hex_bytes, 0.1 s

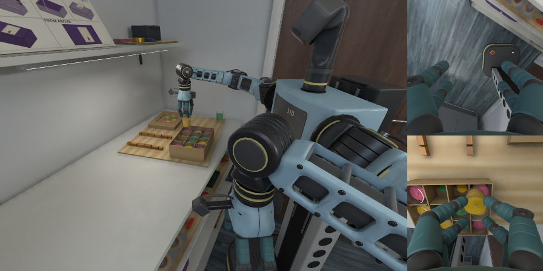R -91 384 944, 0 100 1, 25 -1 97, 21, tips 19 -18 130, 19 19 130, -19 19 131, -19 -18 130. L 76 346 210, 0 100 0, -8 0 100, 76, tips 19 46 131, 19 -46 131, -19 -46 131, -19 46 131. Base. Camera 555, 0 48 88, 100 -1 0

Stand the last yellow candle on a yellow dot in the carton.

7EB7A3803800800800F208008008008008008008008008008008008008027FB80280080080051B800800800800800800800800800800800800800800800
